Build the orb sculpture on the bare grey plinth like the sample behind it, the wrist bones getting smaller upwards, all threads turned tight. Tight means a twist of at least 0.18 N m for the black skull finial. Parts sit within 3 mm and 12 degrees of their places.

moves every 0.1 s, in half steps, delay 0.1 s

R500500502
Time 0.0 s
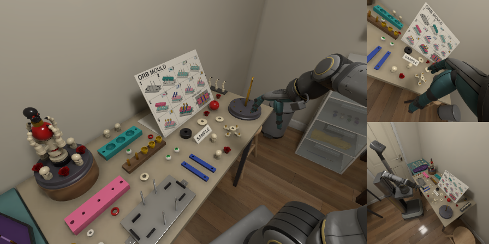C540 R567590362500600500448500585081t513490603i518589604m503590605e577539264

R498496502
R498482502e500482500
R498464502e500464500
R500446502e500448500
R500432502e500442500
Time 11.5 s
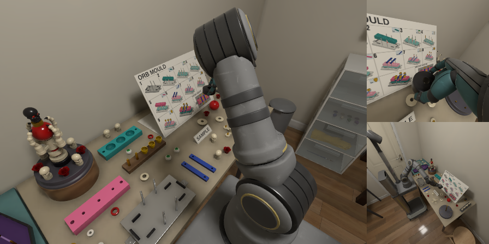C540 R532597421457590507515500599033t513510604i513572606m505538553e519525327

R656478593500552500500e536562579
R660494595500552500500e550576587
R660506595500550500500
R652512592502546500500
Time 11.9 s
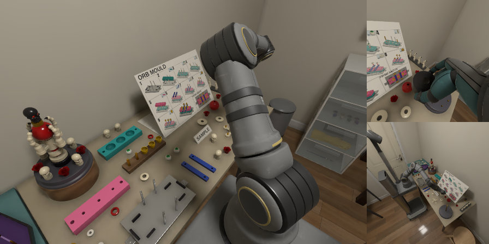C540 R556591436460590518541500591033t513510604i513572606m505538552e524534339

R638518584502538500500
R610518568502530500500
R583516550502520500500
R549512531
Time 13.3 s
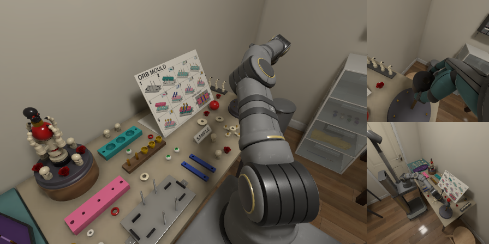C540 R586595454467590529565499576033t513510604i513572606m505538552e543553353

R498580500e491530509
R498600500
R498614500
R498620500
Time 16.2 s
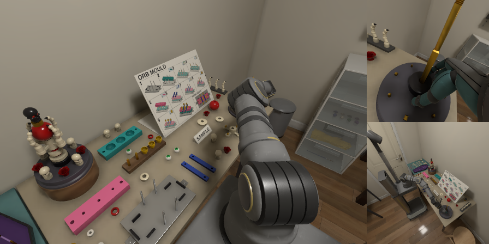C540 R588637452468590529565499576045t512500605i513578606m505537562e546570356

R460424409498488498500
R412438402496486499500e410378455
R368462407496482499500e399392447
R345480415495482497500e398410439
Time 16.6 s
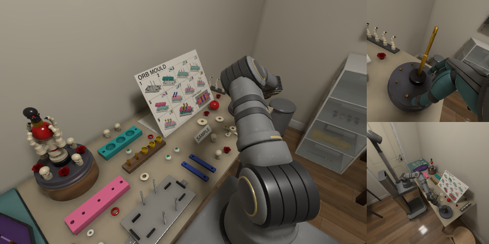C540 R582625438467591526560499580045t512500605i513578606m505537563e538553353

R334494422495482497500e405426434
R331500427495482497500e412438430
R328510435496482499500
R332522447495482497500
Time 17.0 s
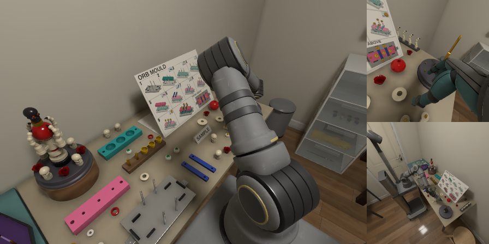C540 R557624426467592522553499585045t512500605i513578606m505537563e522540343

R348544473496482499500
R374560497495484497500
R412564518
R445556527
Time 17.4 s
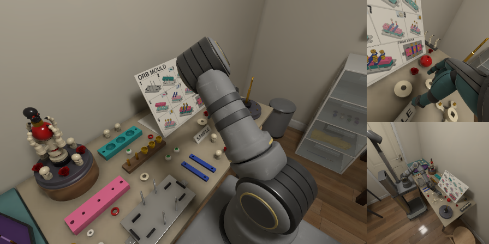C540 R534630422466593517544500590045t512500605i513578606m505537563e512538336

R471538521500496500500
hold
hold
hold
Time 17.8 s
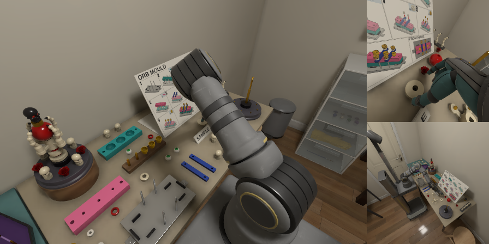C540 R529636425466593516542500591045t512500605i513578606m505537563e509544338

hold
R496512503t500501500
R491526505t500504500i500497500
R485542508t500501500i500500499
R485550508t500505500i500496500m500500499
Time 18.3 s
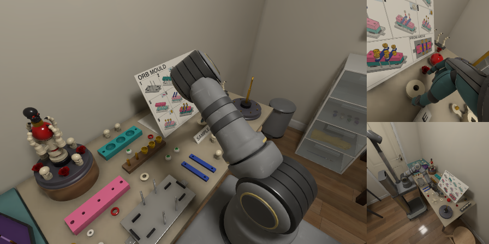C540 R528638425466593516542500591044t512501605i513578606m505537563e508546339

R489550506t500499500i500501500m500499500
R494542503i500501500
R498528500
hold
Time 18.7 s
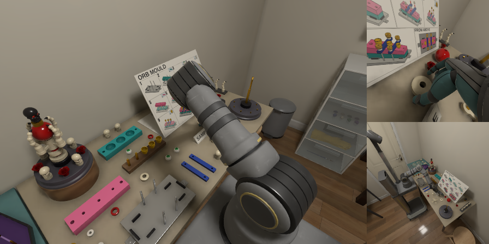C540 R526646426466593516542500591041t512502605i513577606m505536562e506552341

Rm500501500
hold
hold
Rt500505500i500495500
Rt500510500i500489500
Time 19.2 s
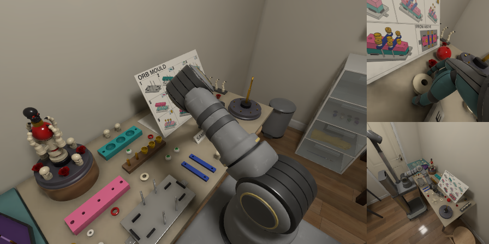C540 R526647426466593516542500591043t512501605i513577605m505537562e505554342

Rt500511500i500488500
Rt500510500i500494500
Rt500502500
Rt501502500i501494500m500500499
Rt501507499i501487498m500500497
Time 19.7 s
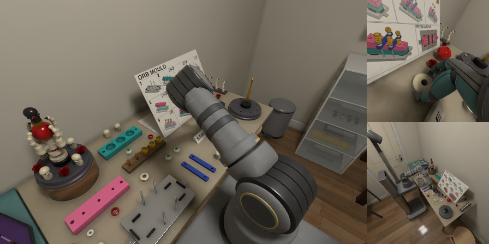C540 R526647426466593516542500591030t512511605i512568605m505537562e505554342

Rt501514498i502483497
R500488502m500500497
R500466502t501519497i502484497m500500497
R507432505500502500500
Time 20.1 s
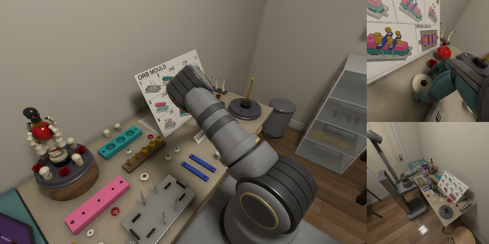C540 R526647426466593516542500591029t513510605i513565605m505537560e505554342

R517398507i501483497m500500497
R530370514t501517498
R539348518500502500500
R550338523500504500500m500500498
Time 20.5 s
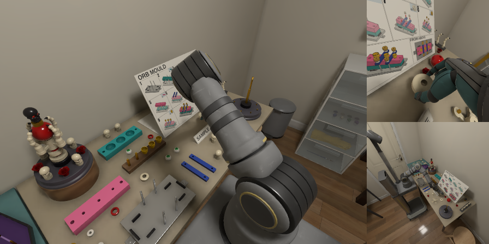C540 R528634427466593516543500590028t513510604i513565605m505537556e510543339

R561336527500506500500e535440466
R578346535500506500500e524468482
R595360540498508500500t501518497m500501498
R615382549498512500500
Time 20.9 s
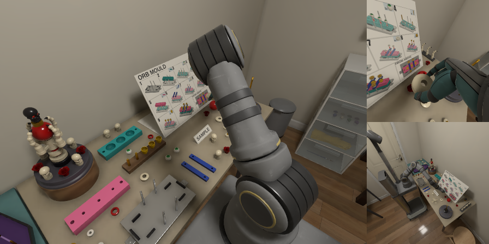C540 R537609431466592518545499589028t513510605i512565605m505537554e517532334

R632410559498514500500
R646442565500516498500
R654472569500516498500
R652494568502514500500
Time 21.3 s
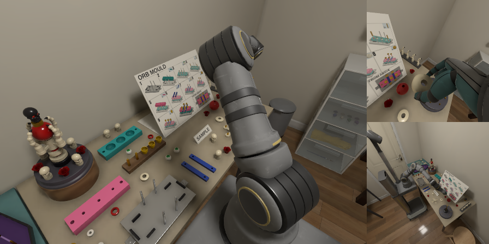C540 R556593440467593519551501586029t513510604i512565605m505538553e524535340

R642506565502512500500
R618512555502510500500
R592512543502508500500
R559512527
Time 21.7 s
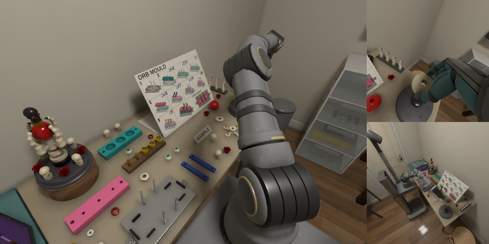C540 R579592450469593521557500582029t513510604i512565605m505538553e540547350

hold
R511504506
hold
hold
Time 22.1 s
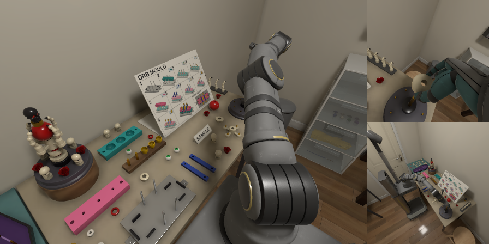C540 R586594454470593522559500581029t513510604i512565605m505538553e549553352

R500498500
hold
R500502500500500502500
R500506500
R500520502498500502500t500517498
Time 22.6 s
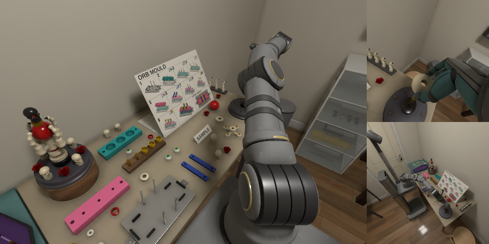C540 R587594454469593522559500581029t513510604i512565605m505538553e549553352

R500532502
R498550500
R498566500
R498586498e487528510
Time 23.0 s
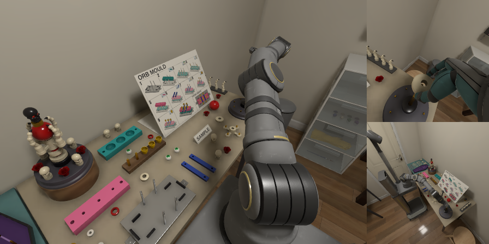C540 R587600454469592522559501581029t512510605i512565605m505538553e550555353

R500600500
R498608500
R500612500
R500610498
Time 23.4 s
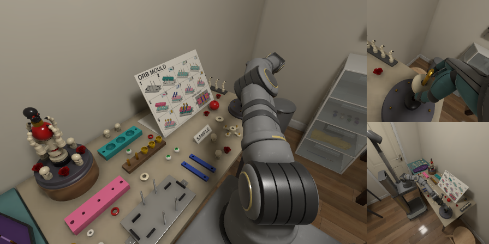C540 R587615454468592522559501581029t512510605i512565605m505538553e548560354

R500602498
R498584498
R498564500
R500540500
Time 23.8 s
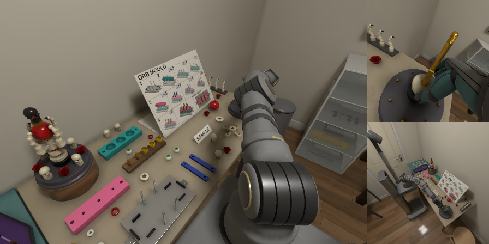C540 R587631454469592522559501581029t512510605i513565605m505538553e550567356

hold
hold
hold
hold
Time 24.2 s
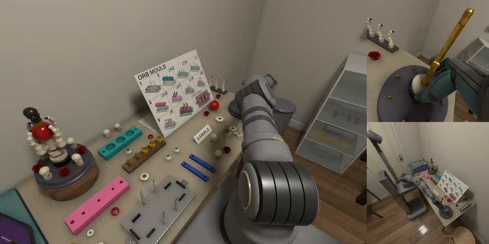C540 R587634454469592522559501581029t512510605i513565605m505538553e551570356

Rt500509499i501492499
Rt500501500i500499500
Rt500499500i500501500
Rt500498500i500501500
Rt500498500i500502500
Rt500498500i500503500
Rt500493500i500509500m500499503
Rt500495500m500498506
Rt501497500m500498506
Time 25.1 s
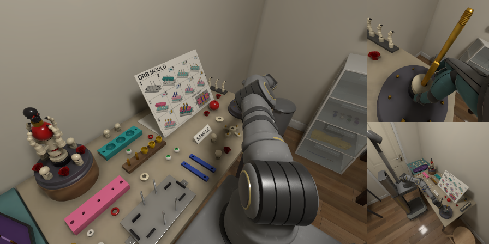C540 R587634454469592522559501581036t512505605i512570605m505538553e551570356

Rt501500500m500500506
R505490495
R518474483m500501503
R523448464500504500500
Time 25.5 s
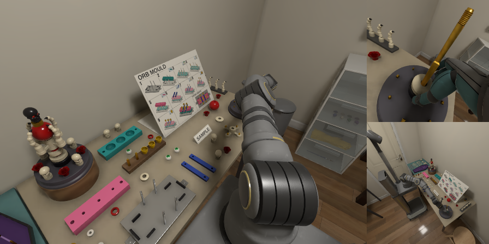C540 R587634454469592522559501581041t513502605i513576605m505537561e551570356

R515422439500512498500m500500501e449398484
R479410416500520498500e410370469
R432416401500528498500e377362450
R387438398498530498500
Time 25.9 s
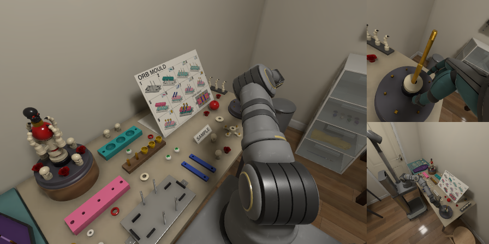C540 R589625447470593523562500578041t513503605i513576605m505537562e545557354

R354464403498530498500
R337484412496530499500
R328496419496528501500
R326500423496528501500e334508404
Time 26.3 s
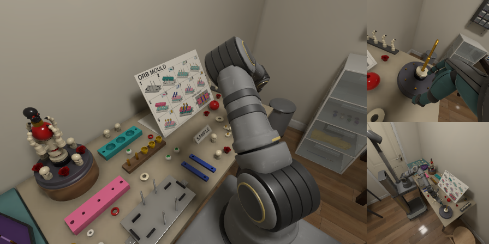C540 R570617432475593528574500567041t513503605i513576605m505537562e524539343

R327500425498528498500e324546394
R327498425498528498500e326578381
R325494428500530498500
R325494428500530498500
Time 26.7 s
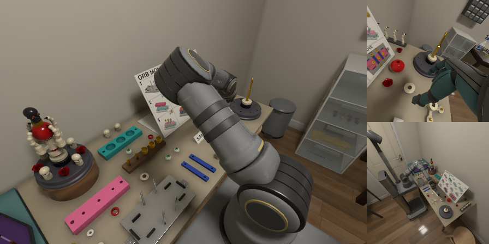C540 R544617420479593529583501555041t513503605i513576605m505537562e498542327

R325494428500530498500
R325496428500528498500
R325496428500528498500
R325500430498528498500e469582414
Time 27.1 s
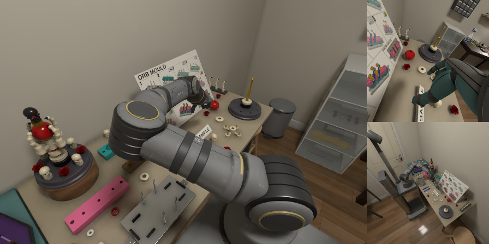C540 R517617409484594531591501542041t513503605i513576605m505537562e480558307

R325504430498530498500
R327520438498530498500
R328540449498530498500
R346566471498530498500
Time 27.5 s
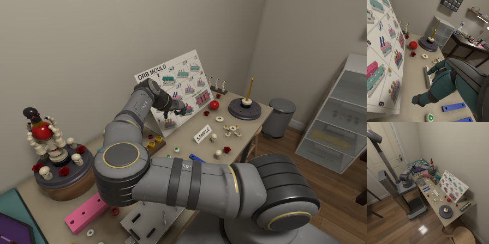C540 R490617398490594533596501527041t513503605i513576605m505537562e476569295

R372588495498528498500
R409596512498522498500
R442586519498516500500
R468564517
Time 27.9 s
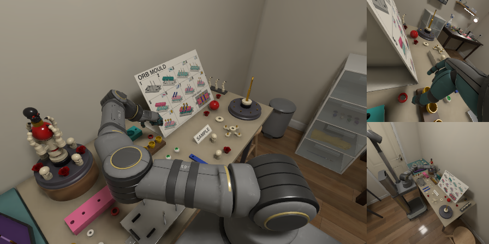C540 R468628395497594533599499512041t513503605i513576605m505537562e477578303

R485538510498504502500
hold
hold
R500500502
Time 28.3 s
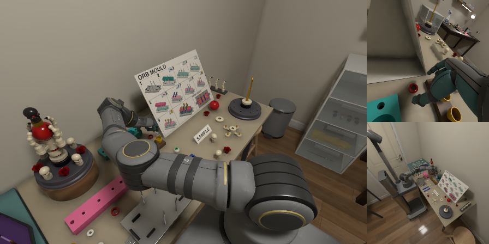C540 R464637397498594533600500508041t513503605i513576605m505537562e479581310

hold
Rt500501500i500498500
Rt500507500i500492500
Rt500504500i500498500
Rt500504500i500496500
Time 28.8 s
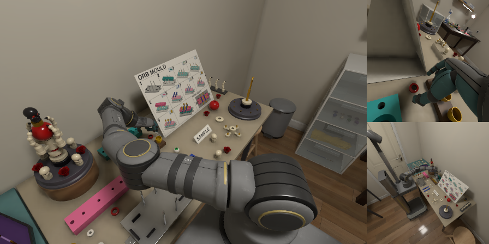C540 R464637397497595532600500508036t513506605i513571605m505537562e479581311

Rt500499500
Rt500502500i500496500
Rt500503500i500495500
hold
Rt500503500
Rt500500499
Rt500506499i501493499m500500499
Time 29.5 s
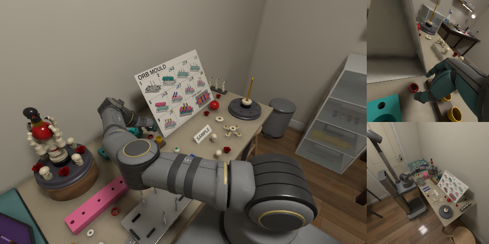C540 R464637397497595532600500508029t513510605i513566605m505537562e479581311

Rt500501500i500500499m500500501
R500502502t500502500i500501500m500500501
R501512508m500500501
R502526514
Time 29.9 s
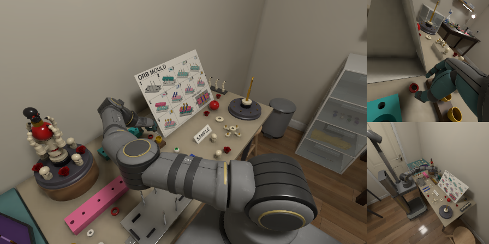C540 R464637397497595533600500508026t513512604i513565605m505537563e479581311

R503542520
R503552520
R502552516
R502544510
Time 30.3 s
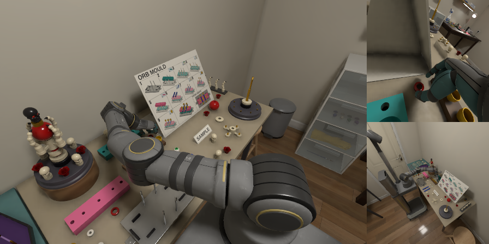C540 R464643400497595532600500508025t513513604i513565605m505537563e481584315

R501528504
hold
hold
hold
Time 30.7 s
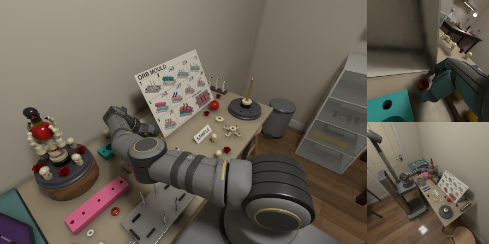C540 R464648401497595533600500508025t513513604i513565605m505537563e482587317

hold
Rt499500500
Rt500505500i500495500
Rt500511500i500489500
Rt500512500i500488500
Rt499511500i500490500
Rt500504499i501494498m500500499
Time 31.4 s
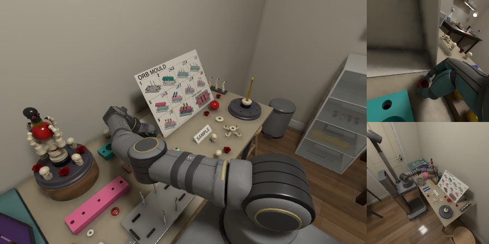C540 R464648401497595533600500508012t513522604i513557606m505537563e482587317

Rt501508497i502489496m500500497
Rt501514495i502484494
Rt501509497i501490497m500500497
R502488500t500505499i500496499m500500497e495502495
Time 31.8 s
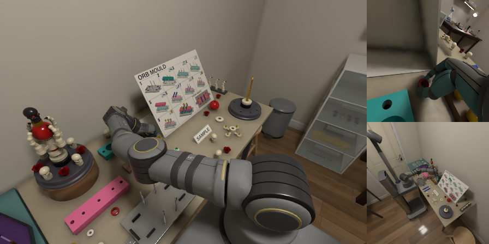C540 R464648401497595532600500508011t513523604i513555605m505537560e482587317

R504464499
R513428492500494500500m500500497
R529392479500486500500i501495499
R561372476500476500500e464434394
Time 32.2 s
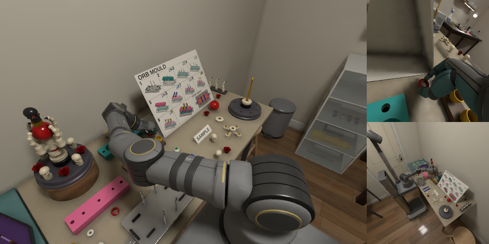C540 R465642400497595532600500510012t513522604i513556605m505537557e481585315

R597368485500464500500t500506499i501494499m500500498
R628378507500456500500t500508498i501492498m500500498
R653398531500452498500t500509498i501490498m500500498
R665420549500452498500t501511497i502489497m500501498
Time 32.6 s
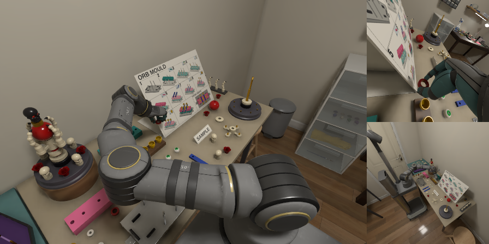C540 R479622399489594531596501529011t513522604i513555605m505537555e476574299

R672436565502450498500t501513497i502488497e524398535
R675444570502450498500t502514496i502486496e540386565
R675446574502450498500t502515496
R674448577502450498500t502516496i502484495
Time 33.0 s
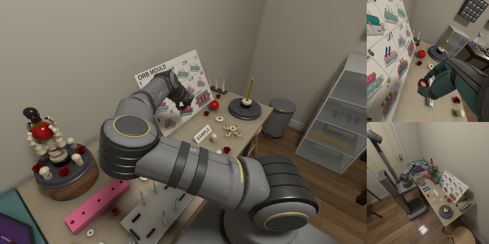C540 R505611408481594527585502553011t513523604i513555605m505538553e479558301

R672448577502448498500
R672448577502448498500
R670444579502448498500e672406603
R657442585502448498500e661450597
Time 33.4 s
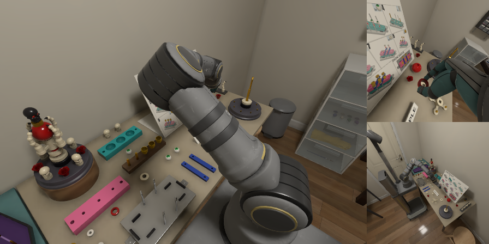C540 R531604420475595521567502574011t514523604i513555605m505538553e497535319

R634444597504446499500e640494598
R598454598504452499500
R556470589502460500500
R522486565500472500500
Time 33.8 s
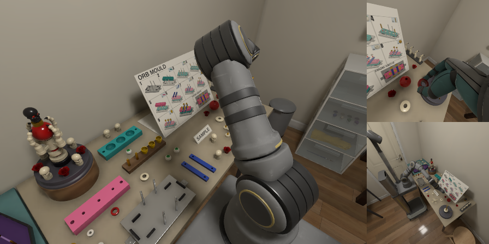C540 R551595435471594514545500590011t514523604i513555605m505538553e520531334

R503496536500484500500
R498500516
Rt501510497i501489497
Rt500506498i500493498
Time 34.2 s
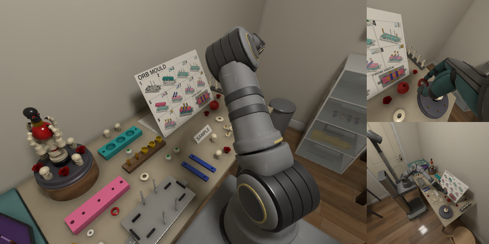C540 R553594441470595511536500593011t514523604i513555605m505538553e526535341

hold
hold
hold
B498497500
